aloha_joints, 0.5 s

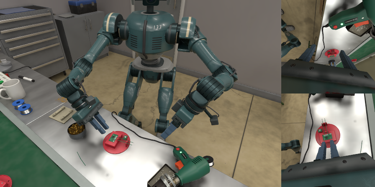R joints 61 14 -41 61 -107 85 -53, 605 -49 812, 8 60 -80, 99 -13 0, 14. L joints 63 37 -44 76 -97 92 100, 575 203 853, 11 -47 -87, 93 -25 26, 80. Torso joints 266. Base. Camera 989 207 1310, -78 -21 -59, -26 97 0
[1.104, 0.643, -0.766, 1.320, -1.695, 1.598, 1.751, 0.73, 1.065, 0.249, -0.710, 1.066, -1.859, 1.475, -0.921, 0.13, 0.266, 0.000, 0.000, 0.000]

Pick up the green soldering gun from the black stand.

[1.367, 0.522, -1.077, 1.237, -2.076, 1.723, 1.495, 0.73, 1.065, 0.249, -0.710, 1.066, -1.859, 1.475, -0.921, 0.13, 0.266, 0.000, 0.000, 0.000]
